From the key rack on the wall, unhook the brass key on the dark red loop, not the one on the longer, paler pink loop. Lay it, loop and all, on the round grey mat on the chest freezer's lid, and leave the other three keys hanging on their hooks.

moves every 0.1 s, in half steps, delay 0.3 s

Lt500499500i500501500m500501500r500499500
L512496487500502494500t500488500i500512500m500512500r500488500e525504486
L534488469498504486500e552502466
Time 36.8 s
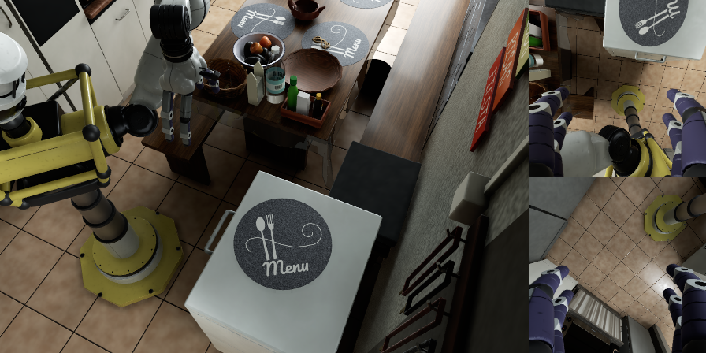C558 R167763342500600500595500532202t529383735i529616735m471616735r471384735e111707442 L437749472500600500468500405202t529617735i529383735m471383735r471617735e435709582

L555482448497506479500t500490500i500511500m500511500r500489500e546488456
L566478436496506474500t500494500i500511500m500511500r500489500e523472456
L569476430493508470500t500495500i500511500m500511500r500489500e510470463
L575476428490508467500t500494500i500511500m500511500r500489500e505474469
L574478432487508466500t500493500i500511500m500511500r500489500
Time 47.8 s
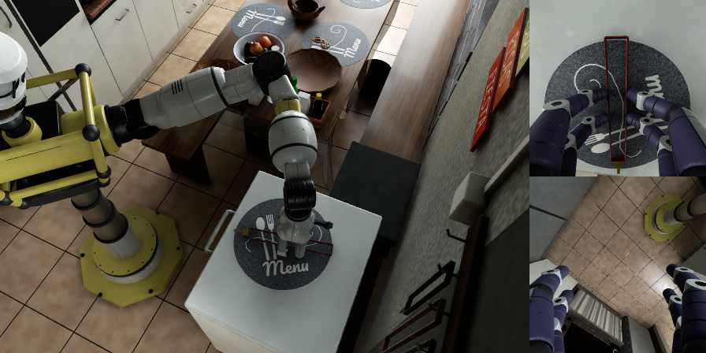C558 R167763342500600500595500532202t529383735i529616735m471616735r471384735e111706442 L519841398500600500474500403038t529531734i529467734m471468734r471532734e501750514

Lt500517500i500484500m500484500r500515500
Lt500517500i500482500m500482500r500516500
Lt500510500i500483500m500483500r500514500
Lt500501500i500489500m500488500
Lt500508500i500482500m500482500r500512500
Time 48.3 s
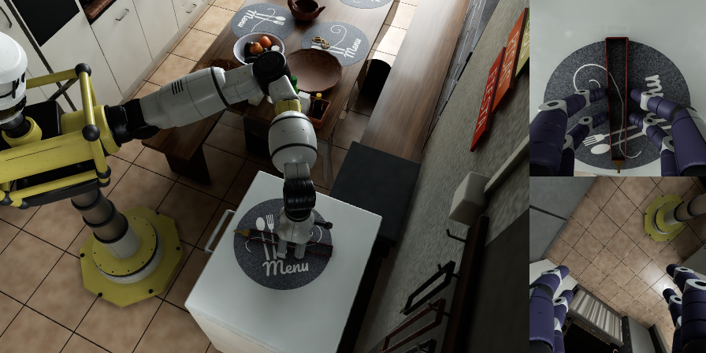C558 R167763342500600500595500532202t529383735i529616735m471616735r471384735e111707442 L519841398500600500474500403061t529544735i529457734m471459734r471543734e501751514

L500498500i500484500m500484500r500512500
L500486500i500487500m500487500r500511500
L501470502i500501500m500501500r500501500
L500456503i500509500m500508500r500496500
L500448506i500511500m500509500
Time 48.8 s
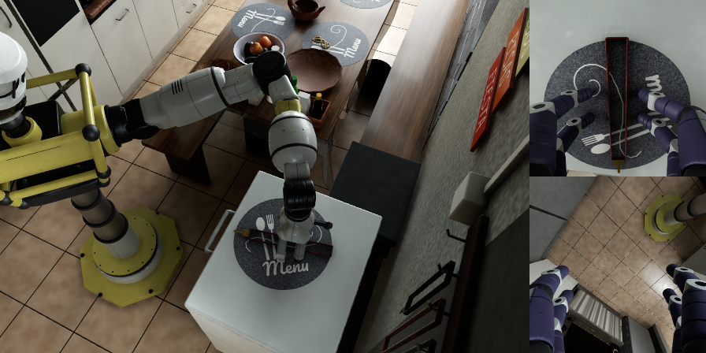C558 R167763342500600500595500532202t529383735i529616735m471616735r471384735e111707442 L519841398500600500474500403098t529557735i529433734m471434734r471561734e501751514

L501448507m500506500
L501448510r500498500
L502450512
L502450514
L501450517
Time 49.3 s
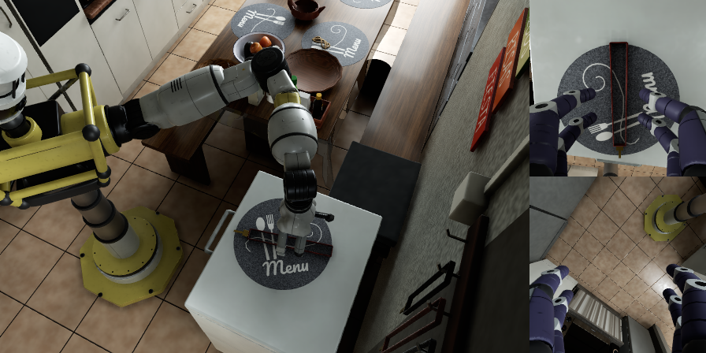C558 R167763342500600500595500532202t529383735i529616735m471616735r471384735e111707442 L519829399500600499474499403091t529558735i529441734m471441734r471559734e500748516

L501452520e498500510
L503448521
L502442527
L502438530
L502440530
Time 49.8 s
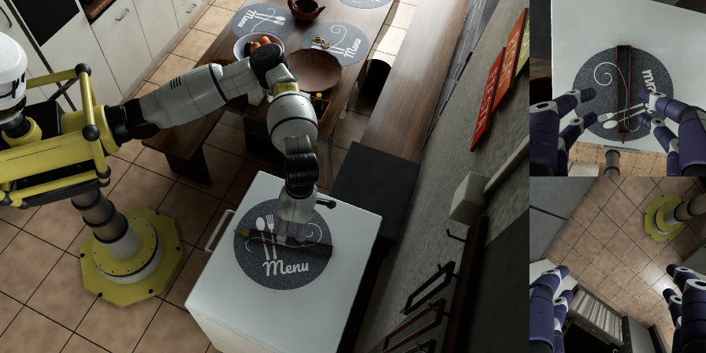C558 R167763342500600500595500532202t529383735i529616735m471616735r471384735e111707442 L520815404500600499474499403090t529558735i529442734m471441734r471558734e499747519

L504458523
hold
L501500502
hold
hold
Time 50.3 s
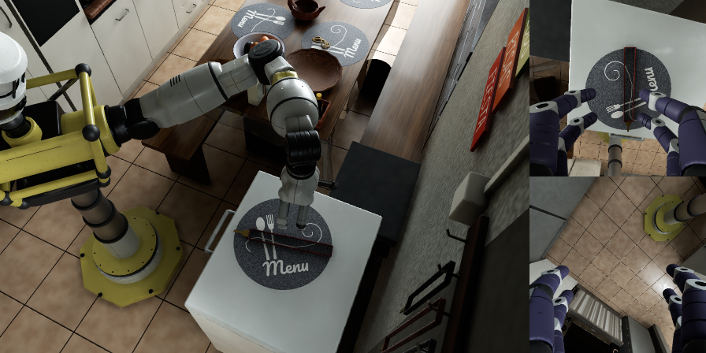C558 R167763342500600500595500532202t529383735i529616735m471616735r471384735e111707442 L520801410500600498474498403090t529558735i529442734m471441734r471558734e498746524

hold
hold
hold
hold
hold
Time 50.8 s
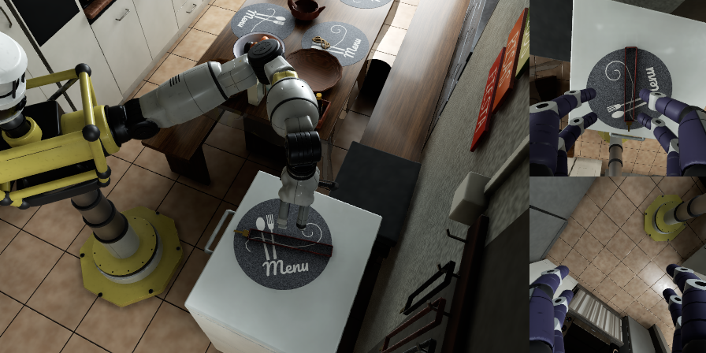C558 R167763342500600500595500532202t529383735i529616735m471616735r471384735e111707442 L520802410500600500474500403090t529558735i529442734m471441734r471558734e498745523

hold
hold
hold
hold
hold
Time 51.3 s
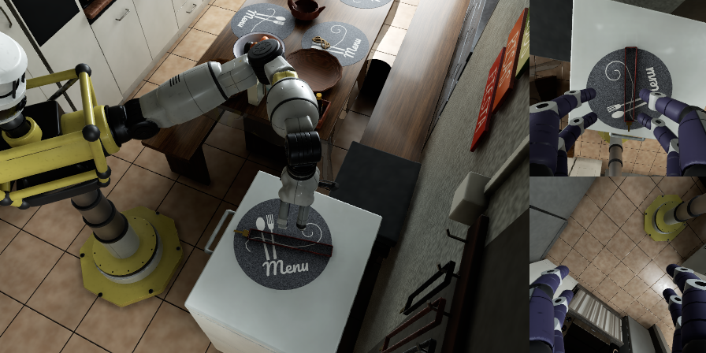C558 R167763342500600500595500532202t529383735i529616735m471616735r471384735e111707442 L520802410500600500474500403090t529558735i529442734m471441734r471558734e498745523

hold
hold
hold
hold
hold
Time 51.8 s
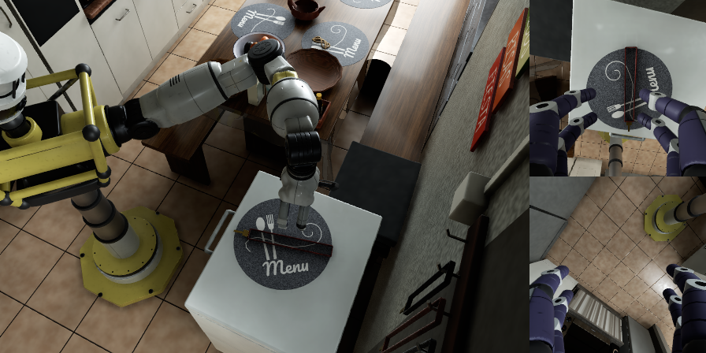C558 R167763342500600500595500532202t529383735i529616735m471616735r471384735e111707442 L520802410500600500474500403090t529558735i529442734m471441734r471558734e498745523

done
